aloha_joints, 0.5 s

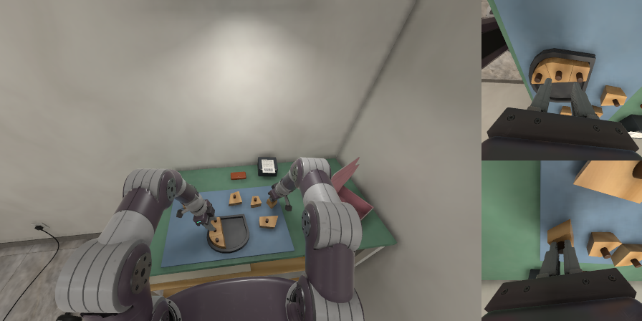R joints 11 47 38 69 49 14 -79, 552 -242 60, 31 12 -94, -37 93 0, 14. L joints -7 22 58 75 35 31 -124, 417 80 108, -5 -29 -95, 99 -16 0, 40. Torso joints 809. Base. Camera 25 -10 869, 72 -8 -69, -11 -99 0
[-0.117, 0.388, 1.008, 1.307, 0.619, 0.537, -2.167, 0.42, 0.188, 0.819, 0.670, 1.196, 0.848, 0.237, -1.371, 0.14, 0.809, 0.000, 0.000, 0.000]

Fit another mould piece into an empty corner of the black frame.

[-0.099, 0.433, 0.903, 1.388, 0.617, 0.355, -1.619, 0.42, 0.157, 0.678, 0.604, 1.375, 0.755, 0.247, -1.246, 0.00, 0.809, 0.000, 0.000, 0.000]
